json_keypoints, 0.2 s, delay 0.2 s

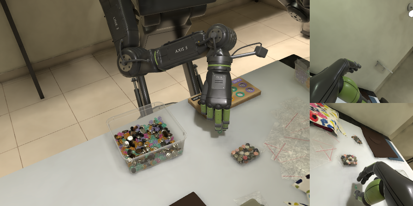R 517 -26 39, 1 0 -100, 89 -46 1, 22, tips 15 29 125, 23 65 126, 6 65 126, -10 40 66, -22 39 59. L 544 133 390, 38 -92 -11, -91 -35 -22, 96, tips 15 12 123, 21 -106 124, 4 -106 125, -13 -107 122, -28 -104 102. Camera 1066 -311 602, -77 15 -62, 26 96 -9
{"right": {"points": [516.3, -26.5, 158.7, 498.7, -16.6, 38.6, 535.8, -35.8, 38.8], "thumb": [15.2, 28.6, 124.6], "index": [23.3, 65.5, 125.7], "middle": [6.4, 65.4, 125.8], "ring": [-9.9, 40.2, 66.0], "little": [-21.5, 38.8, 59.5]}, "left": {"points": [498.8, 242.9, 403.2, 491.4, 112.5, 376.8, 597.1, 152.9, 402.3], "thumb": [15.0, 12.0, 123.1], "index": [21.1, -105.6, 124.2], "middle": [4.0, -106.2, 125.3], "ring": [-12.6, -106.9, 121.5], "little": [-28.1, -104.4, 102.2]}}

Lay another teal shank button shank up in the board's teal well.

{"right": {"points": [511.0, -24.0, 174.4, 493.1, -14.1, 54.3, 530.5, -33.5, 54.5], "thumb": [15.3, 28.6, 124.2], "index": [23.3, 65.4, 125.7], "middle": [6.4, 65.6, 125.9], "ring": [-9.9, 40.3, 66.1], "little": [-21.3, 38.7, 59.4]}, "left": {"points": [498.6, 242.8, 403.4, 491.2, 112.4, 376.8, 596.9, 152.8, 402.4]}}
